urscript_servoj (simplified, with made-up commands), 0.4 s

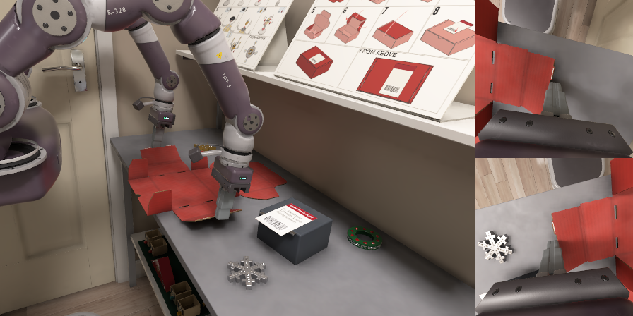R joints 6 42 21 86 -2 40 -2, 454 -234 53, -17 0 -99, 4 100 -1, 0. L joints 8 44 18 89 -2 40 -5, 446 250 53, -19 0 -98, -4 100 0, 0. Torso joints 658. Base. Camera 138 -812 454, 48 80 -37, 87 -49 7
right: servoj([0.1042, 0.7381, 0.3623, 1.5079, -0.0330, 0.7014, -0.0410])
right: rq_move(255)
left: servoj([0.1460, 0.7637, 0.3068, 1.5562, -0.0350, 0.6972, -0.0790])
left: rq_move(255)
set_torso([0.658])
set_base([0.000, 0.000, 0.0000])

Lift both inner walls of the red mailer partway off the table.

right: servoj([0.1588, 0.6807, 0.4513, 1.6036, -0.0122, 0.4181, -0.1568])
left: servoj([0.2041, 0.7120, 0.3895, 1.6486, -0.0028, 0.4195, -0.2078])
left: rq_move(241)
